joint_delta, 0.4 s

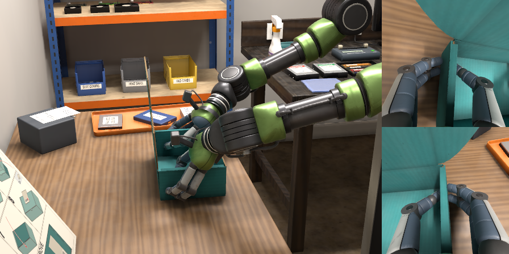R joints -7 -17 84 76 -37 20, 484 -116 37, 82 3 -58, 4 -100 0, 3, tips 0 -11 143, 12 10 145, -12 10 145. L joints -4 -12 87 63 -51 55, 480 103 28, 56 -12 -82, 4 -98 17, 16, tips 0 18 144, 12 -14 143, -12 -16 143. Torso joints 781. Base. Camera 513 1134 596, -6 -92 -38, -100 8 -2

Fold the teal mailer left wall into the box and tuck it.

R500507478523505471497t500518491i500485493m500487494 L420521523305513679510t500505501i500493502m500497502 T499 B500500500
